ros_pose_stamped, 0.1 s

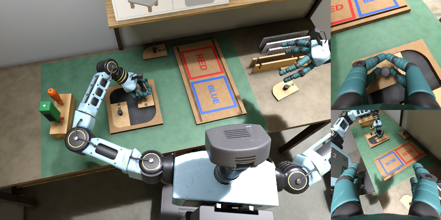R 429 -200 1154, 8 73 -68, 97 -20 -10, 112, tips 19 -66 131, 19 66 131, -19 66 131, -19 -66 131. L 439 304 861, -3 -65 -76, -100 6 -1, 0, tips 19 6 130, 19 -7 130, -19 -18 131, -19 17 131. Base. Camera -129 171 1884, 43 3 -90, 7 -100 0
right_pose: {position: {x: 0.4287, y: -0.1999, z: 1.1539}, orientation: {x: -0.724, y: -0.562, z: -0.278, w: 0.288}}
right_gripper: {position: 0.1117}
right_thumb: {thumb_x: 0.0186, thumb_y: -0.0658, thumb_z: 0.1312}
right_index: {index_x: 0.0186, index_y: 0.0657, index_z: 0.1312}
right_middle: {middle_x: -0.0186, middle_y: 0.0657, middle_z: 0.1312}
right_ring: {ring_x: -0.0186, ring_y: -0.0657, ring_z: 0.1312}
left_pose: {position: {x: 0.4385, y: 0.3036, z: 0.8606}, orientation: {x: 0.641, y: -0.685, z: 0.240, w: 0.250}}
left_gripper: {position: 0.0000}
left_thumb: {thumb_x: 0.0186, thumb_y: 0.0064, thumb_z: 0.1303}
left_index: {index_x: 0.0186, index_y: -0.0068, index_z: 0.1302}
left_middle: {middle_x: -0.0186, middle_y: -0.0176, middle_z: 0.1311}
left_ring: {ring_x: -0.0186, ring_y: 0.0165, ring_z: 0.1310}
base: {forward: 0.0000, left: 0.0000, turn_left: 0.000}

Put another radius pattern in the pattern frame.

right_pose: {position: {x: 0.4285, y: -0.1999, z: 1.1540}, orientation: {x: -0.723, y: -0.562, z: -0.279, w: 0.288}}
left_pose: {position: {x: 0.4394, y: 0.3030, z: 0.8580}, orientation: {x: 0.641, y: -0.685, z: 0.240, w: 0.250}}
left_gripper: {position: 0.0005}
left_thumb: {thumb_x: 0.0186, thumb_y: 0.0040, thumb_z: 0.1292}
left_index: {index_x: 0.0186, index_y: -0.0028, index_z: 0.1292}
left_middle: {middle_x: -0.0186, middle_y: -0.0138, middle_z: 0.1300}
left_ring: {ring_x: -0.0186, ring_y: 0.0123, ring_z: 0.1299}
